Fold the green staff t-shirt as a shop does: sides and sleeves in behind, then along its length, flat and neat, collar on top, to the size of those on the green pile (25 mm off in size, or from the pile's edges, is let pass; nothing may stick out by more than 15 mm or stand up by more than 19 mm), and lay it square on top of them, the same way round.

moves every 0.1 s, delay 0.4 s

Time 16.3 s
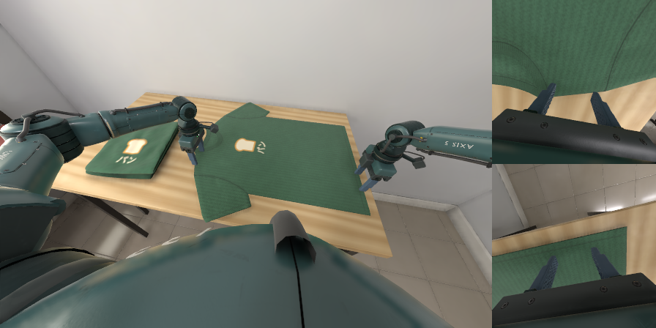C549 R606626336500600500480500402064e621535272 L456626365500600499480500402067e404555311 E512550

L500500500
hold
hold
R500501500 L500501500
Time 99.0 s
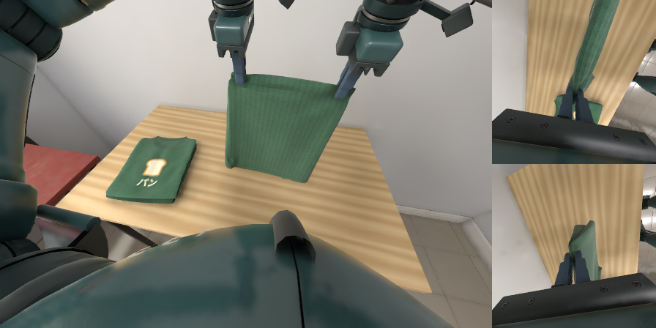C550 R553545339505597525480526405007e607514282 L500544350505597526480526405007e426510318 E512550

hold
hold
hold
hold
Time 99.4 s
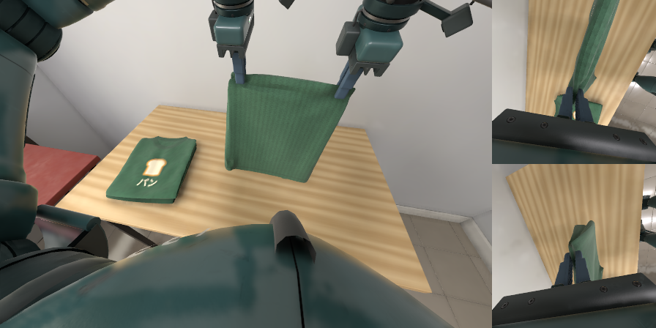C550 R553545339505597525480526405007e607515282 L500544350505597526480526405007e426510318 E512550

hold
hold
hold
hold
hold
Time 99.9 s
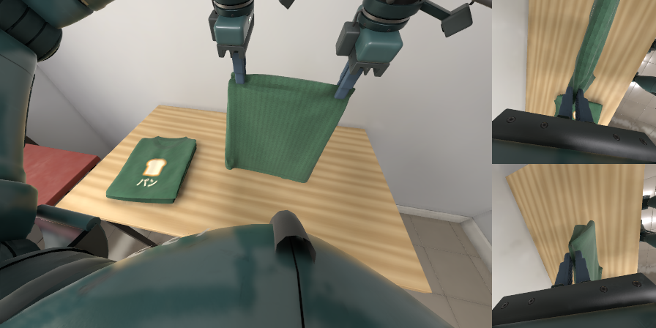C550 R553545339505597525481526405007e607515282 L500543350505597526480526405007e426510318 E512550

hold
hold
hold
R500500500500500501500 L500498500
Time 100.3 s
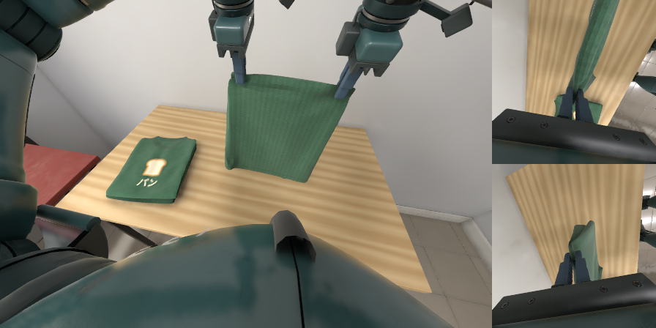C550 R553545339505597525481526405007e607515282 L500543350505597526480526405007e426510318 E512550

R500500500500500502500 L500495500500500501500
R500500500501501503500 L500493500
R500499500501501504500 L500491499500500502500
R500499500501500505500 L500490499
R500500500501500506500 L501489500501501502500
R499500500501500506500 L501488500501501503500
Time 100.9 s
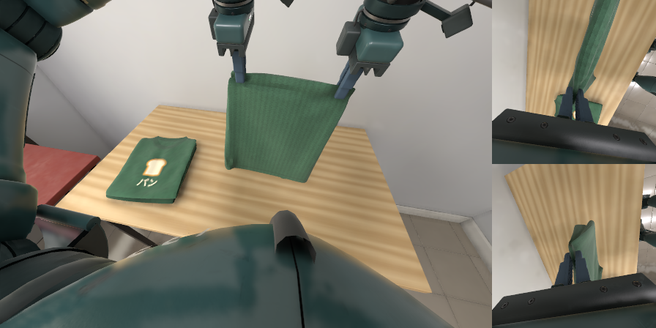C550 R553545339504597525480526405007e607515282 L500543350505597526480526405007e426509318 E512550

R499500500502500506500 L501487499501500503500
R499499500502500507500 L501487499500500503500e507489496
R500499500501500507500 L502486499500500502500e508485494
R500500500501500507500 L503486499501500502500e508485494
